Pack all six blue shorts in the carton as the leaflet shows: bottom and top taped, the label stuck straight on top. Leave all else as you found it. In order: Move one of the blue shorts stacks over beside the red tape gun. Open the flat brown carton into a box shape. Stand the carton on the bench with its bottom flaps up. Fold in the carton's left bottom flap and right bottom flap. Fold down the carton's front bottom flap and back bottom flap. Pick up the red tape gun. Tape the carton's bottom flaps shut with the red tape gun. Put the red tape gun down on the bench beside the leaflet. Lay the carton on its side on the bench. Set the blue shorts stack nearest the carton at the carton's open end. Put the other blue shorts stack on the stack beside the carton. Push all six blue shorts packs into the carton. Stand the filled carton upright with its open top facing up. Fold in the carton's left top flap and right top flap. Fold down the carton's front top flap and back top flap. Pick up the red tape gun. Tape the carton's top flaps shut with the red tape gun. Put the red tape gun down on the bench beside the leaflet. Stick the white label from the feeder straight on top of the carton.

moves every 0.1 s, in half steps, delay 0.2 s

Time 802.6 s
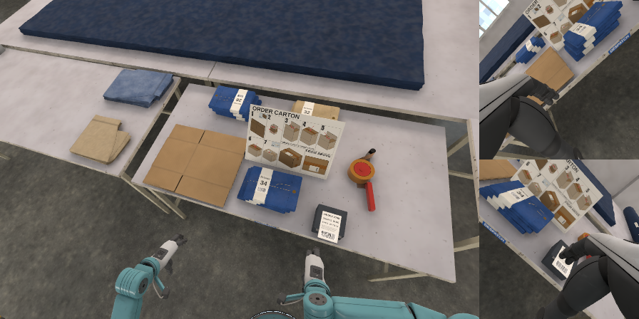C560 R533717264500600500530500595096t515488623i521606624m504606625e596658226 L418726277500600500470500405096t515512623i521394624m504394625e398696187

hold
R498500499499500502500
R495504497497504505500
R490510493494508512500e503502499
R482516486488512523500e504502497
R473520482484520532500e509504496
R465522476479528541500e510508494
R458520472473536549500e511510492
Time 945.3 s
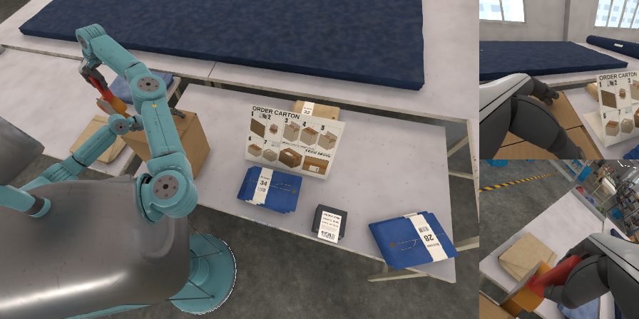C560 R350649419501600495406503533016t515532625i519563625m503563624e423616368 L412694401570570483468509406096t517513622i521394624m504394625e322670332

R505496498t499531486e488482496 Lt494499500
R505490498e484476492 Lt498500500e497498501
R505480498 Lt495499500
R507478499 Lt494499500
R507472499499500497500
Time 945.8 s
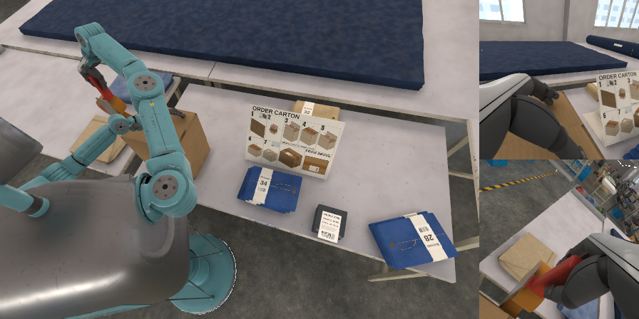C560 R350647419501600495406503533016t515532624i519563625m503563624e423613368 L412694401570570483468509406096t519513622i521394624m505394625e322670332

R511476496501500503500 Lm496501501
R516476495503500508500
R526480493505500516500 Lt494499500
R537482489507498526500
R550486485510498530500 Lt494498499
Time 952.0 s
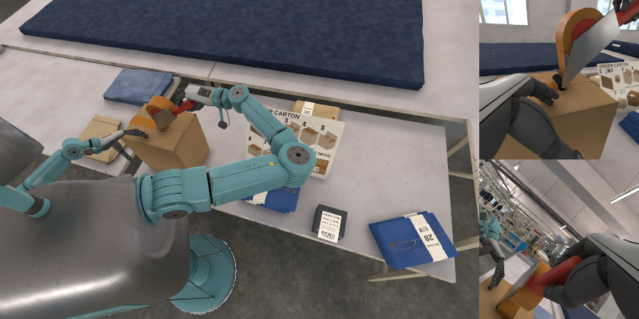C560 R436653391431570519434429523016t516532624i522563625m502563625e521637317 L374694377570570485468512406096t515512623i521394624m504395626e285673307

R552504486e498546465 Lm494503500
R557504484e497536467
R556504483e497524470
R547504486
R534504490
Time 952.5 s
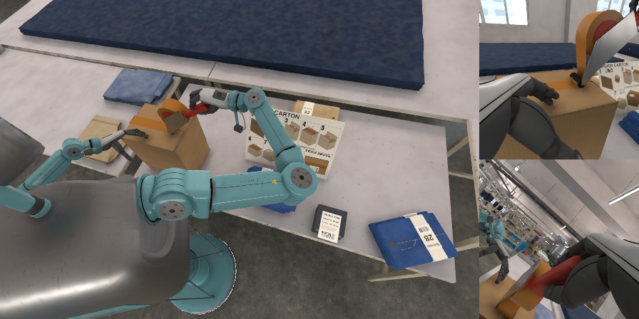C560 R447653386431570519434429523016t516532624i522563625m502563625e520646309 L374694377570570485468512406096t515512623i521394624m504394625e285674307

R520502497
R509502500 Lm495503501
R501504503
hold
hold
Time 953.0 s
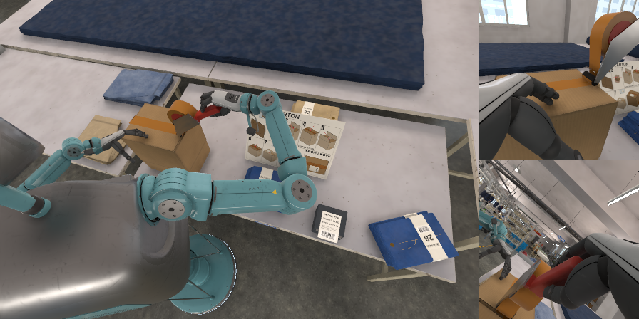C560 R456653384431570519434429523016t516532624i522563625m502563625e519650304 L374694377570570485468512406096t515512623i521394624m504394625e285674307

Rt502532486i498480492m502489496
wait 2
R503502504499500497500
R508500506501500503500e496508504
R522500505503498508500e487528503
R535500502506498514500e479548498 Lm495504500
R535508498507498517500e472556497
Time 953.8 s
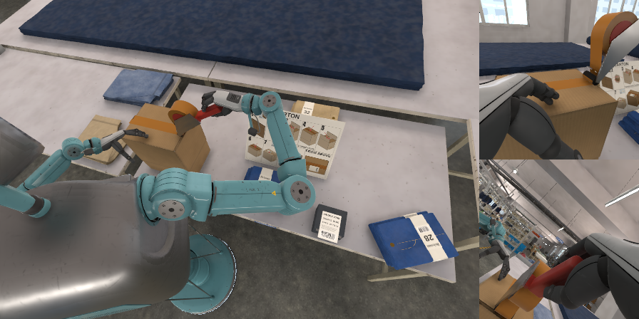C560 R457653384429568520436427522016t516532624i522562625m504563625e519651304 L374694377570570485468511406096t515512623i521394624m504393625e285673307

R529518497505500516500m500487494e470556498
R513520500504500511500e470550501 Lm494505501
R499524502503500508500e474538503
R489522504503500508500t507532486
R487514504505500512500
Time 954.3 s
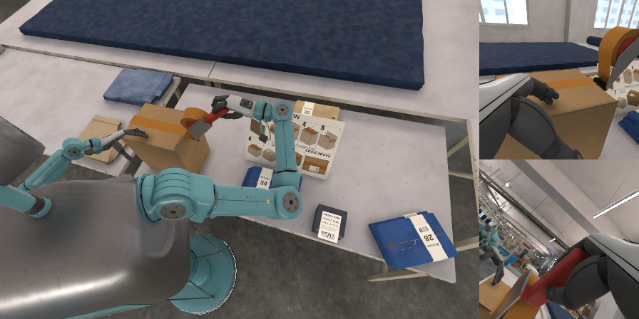C560 R463658384421558522445419518016t512532624i522562625m503565626e511667304 L374694377570570484468511406096t515512623i521394624m504393625e285674307

R488508505506500519500
R494506504508500524500
R496504503509500527500 Lm494506502
R497504501511498528500e454548510
R497502501509498522500
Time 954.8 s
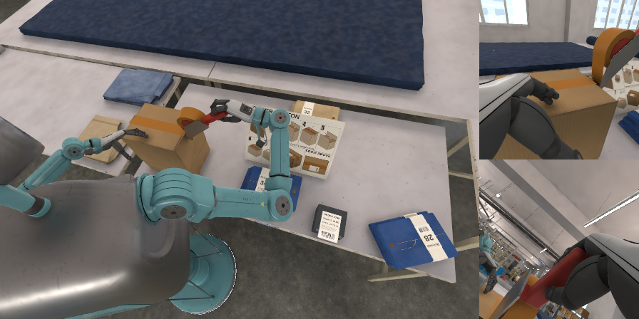C560 R461660385414544525458410514016t513531624i522561625m503563626e504674304 L374694377570570485468511406096t515512623i521394624m503392625e285673307

R496500500507498517500t508534486m501488494 Lm496508502
R496498500504498513500
Lm497509502
R496496500 Lm498510502
Rt510535485i498483493
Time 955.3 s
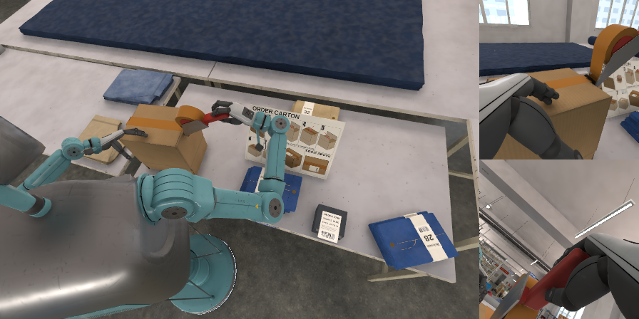C560 R461661385410536526466407510017t512530624i522560624m503563625e500679306 L374694377570570486469512406096t515513623i521394624m502391625e285673307

hold
Lm498509501
Lm498509501
hold
R496498500501500507500
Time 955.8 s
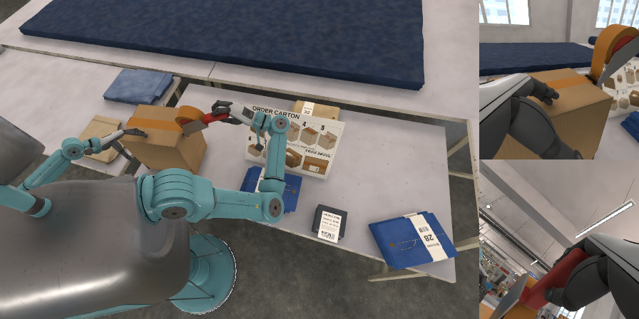C560 R461661385410536526465407510017t513530624i523560624m503563625e500679306 L374694377570570486469512406096t515513623i521394624m503394625e285673307

R497496501501500503500t510535485 Lm498507502
R498496499497498496500
R501494498495498493500 Lm498507502
R503496499495500488500
R505496498496502487500 Lm498506501
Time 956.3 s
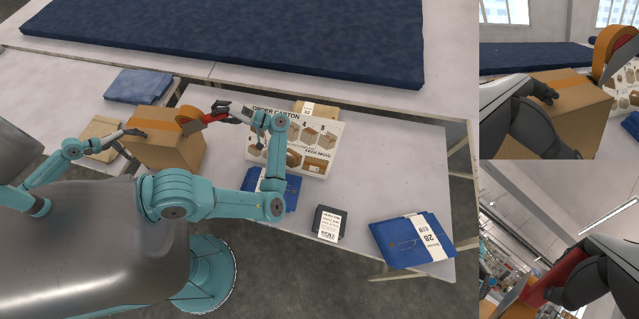C560 R461660384412541525461409512016t516530624i523561625m503562625e501677306 L373694377570570485469511406096t515512623i521394624m504395625e285673307

R504494497496500487500t505534486i497480492
R503496495495500488500
R500496491
R497498487t502534486m501493497 Lm497504501
R496500489504500509500
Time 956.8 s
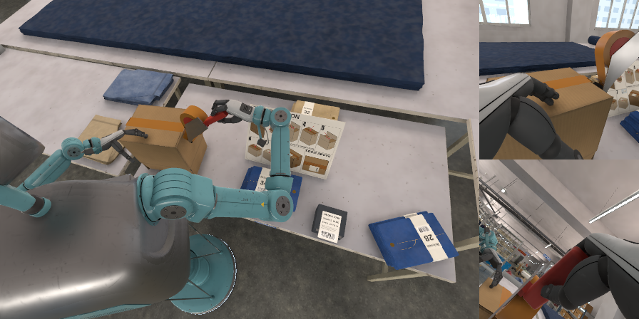C560 R462660383419554523449416517015t521531624i519562625m503558623e506672304 L374694377570570485469511406096t515512623i521394624m505396625e285674307

R498500495505500516500t499533486m501495498 Lm496504501
R497502501507500522500 Lm496503501
R497502501509498522500t498533486i501479491
R497502501509500522500
R496502503509500522500
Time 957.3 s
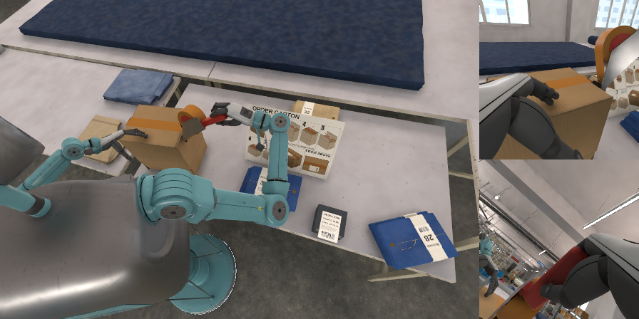C560 R461660382414545524458410514015t520531625i519562625m503559624e503676303 L374694377570570485469511406096t515512623i521394624m505395625e285673307

R495502502509500522500 Lm496504502
R492502503508498524500t502535485i502482493m501493496
R492500503507498522500
R493500501505500516500t508536486i500485494m501490495e472520506
Rt511537486i498487495 Lm497508501
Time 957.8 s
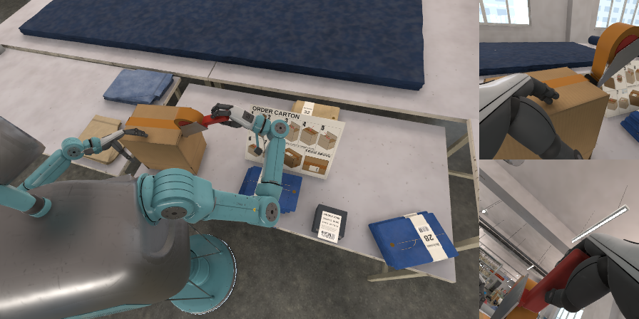C560 R461661382408530526471405508017t510528624i521558624m504562625e497681304 L374694377570570485469511406096t515512623i521394624m504391625e285673307

hold
Lm497509501
Rt513537485
Lm497509502
hold
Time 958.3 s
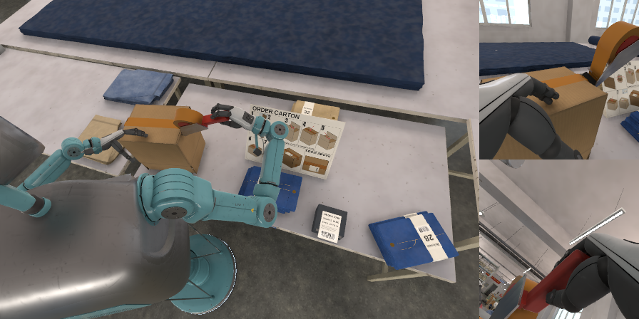C560 R461661382408528527473404507017t509528624i521558624m504562625e495683304 L374694377570570486469511406096t515513623i521394624m504392625e285673307

Lm498509502
Rt514537485
R496498500502498505500 Lm498509502
R496496500499498502500
R496496500496498496500
R498496499494500490500
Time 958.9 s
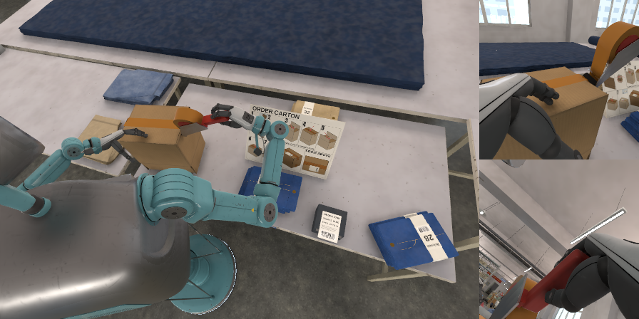C560 R461661382408530527471404508017t511528624i521559624m504562625e495683304 L374694377570570486469511406096t515513623i521394624m504394625e285673307

R501496498494500486500i499485494
R503494499494500486500i500483493
R504494500494500486500
R504496497494500486500t501536484i500481492m500495497 Lm497506501
R502496496496500487500
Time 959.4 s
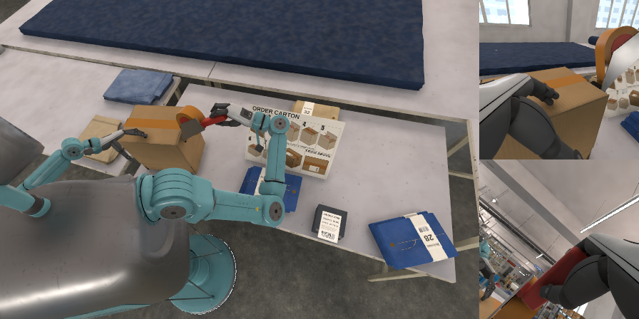C560 R461660382414544525458410513015t521529625i521561625m504558624e500678303 L373694377570570485469511406096t515512623i521394624m504395626e285673307

R501496494497500492500
R499498493500500500500t501535485 Lm497505501
R497500492503500508500
R498500495505500516500t500535485 Lm496504501
R496502498507500522500
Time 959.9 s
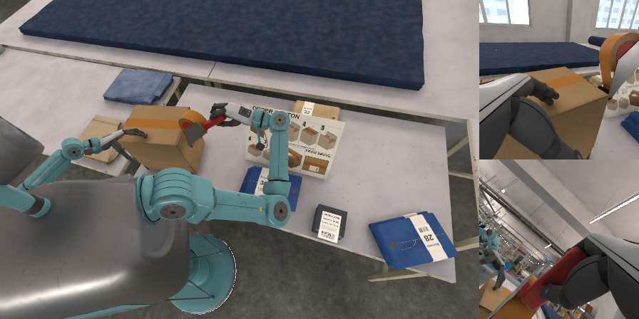C560 R461660380418553523450415516016t520529625i521561625m504559624e504675302 L374694377570570485469511406096t515512623i521394624m504395625e285673307

R497502501508498524500
R497502501508498524500
R497502501508500524500
R497504501509500522500
R497504501509500522500t503536485i499483493
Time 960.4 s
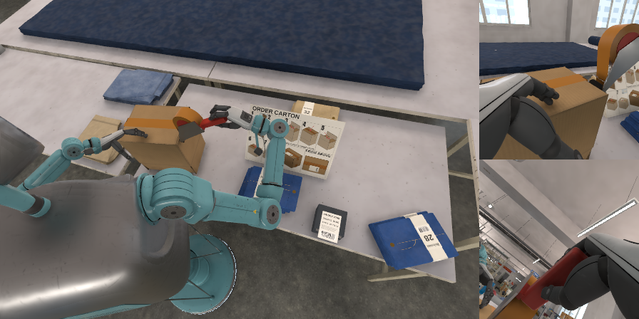C560 R460660380410536525466407511016t517529625i521560625m504560624e498681302 L374694377570570485469511406096t515512623i521394624m504393625e285673307

R495502502507500522500
R492500503506500519500t508537485i498486494m501490496 Lm498507502
R493498501505498516500t511538485i498488495
hold
Rt514538485m500489495 Lm498508502
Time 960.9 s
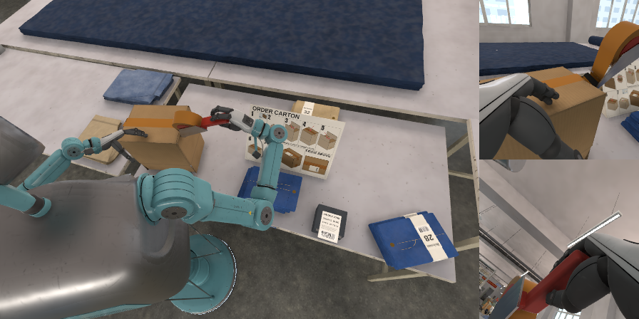C560 R460661380407524528477403506017t509527624i521557624m504563625e492685302 L374694377570570486469511406096t515512623i521394624m503392625e285673307

R497500501t510536485i499484494
hold
hold
Rt504536485i500482493m500492497
hold
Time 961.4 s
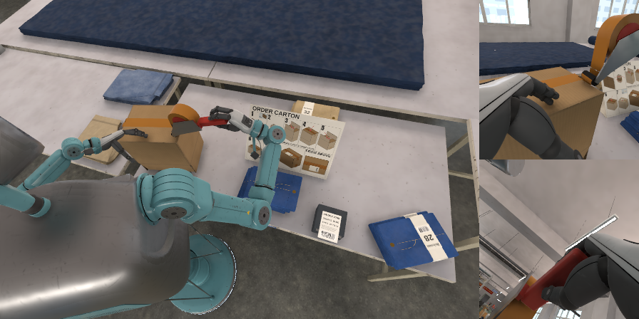C560 R459661380406520527480402505016t517529625i520561625m504560624e491686303 L374694377570570485469511406096t515512623i521394624m504394626e285673307

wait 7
Lm497506501
hold
Lm496506501
hold
Rt503536484m501492496
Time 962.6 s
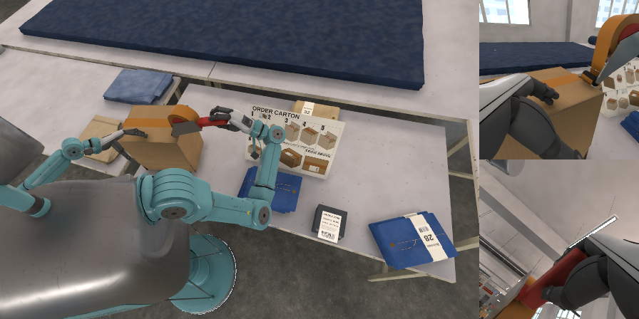C560 R459661380406520527480402505017t517529625i523560625m503561625e491686303 L374694377570570485469511406096t515512623i521394624m504394625e285673307

hold
hold
hold
hold
hold
Lm496505501
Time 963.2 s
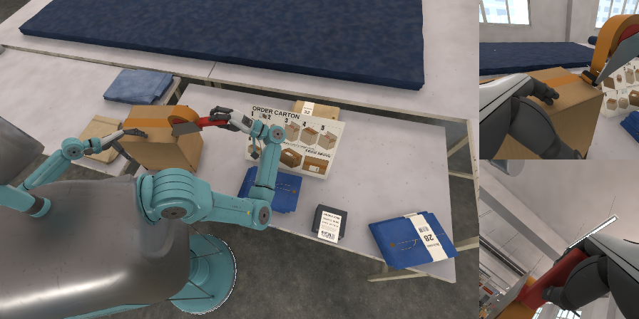C560 R459661380406520527480402505017t516529625i523560625m504561625e491686303 L374694377570570485469511406096t515512623i521394624m504394625e285673307

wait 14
R502498505 L502508496
R504496511500498500500 L504502497
R504494518501494498500 L504494506495500502500m497505501
R506492523499492497500 L505486516495498502500
R508490529500490496500 L509486536495494502500
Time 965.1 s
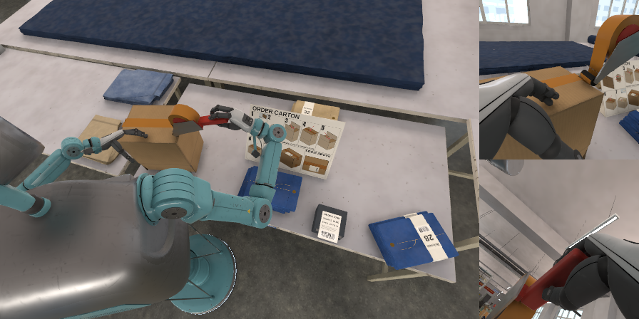C560 R460660382406522525479402505017t516529625i523560625m504561625e492685306 L374693377569570484468510406096t515512623i521394624m502396626e285673308

R506488532499490493500e522472545 L511490553497490501500m501498500
R506490532499492493500 L512494564500486500500m503496499
R508490533499494493500 L512498569500486500500m503496499e532492539
R506488532499492493500 L513498572500486500500
R506488532497492492500 L513498572500486500500
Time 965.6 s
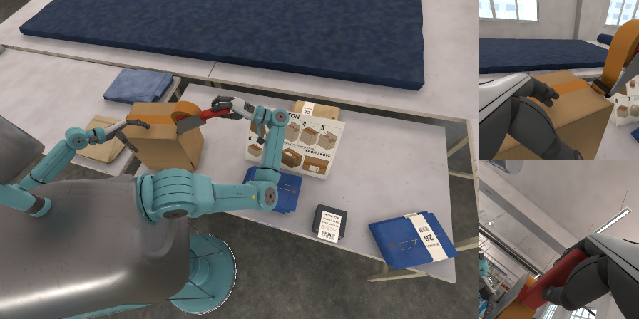C560 R461658389406529517471404504017t516529625i523560625m504561625e496679315 L376691389570570488476508403096t515512623i521394624m503395626e290672315

R506490532497492492500 L513500567502486501500
R505490530499494493500 L511502562502486501500
R503492526499496493500 L510506550500488500500
R502492523499496493500 L506512537500492500500
R501492521499498493500 L503518520
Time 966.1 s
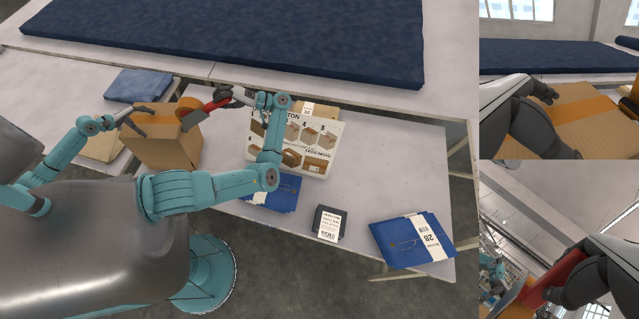C560 R463656397408538510462408504017t516529625i523560625m504561625e498672328 L380691408571570497488508401096t515512623i521394624m504394625e301670325

R501494516501500494500 L501520507502498501500
R500496509 L500516500
R500498504500500500500 L501518498m499499500
R500498504 Lt497498500
R501498503499500502500
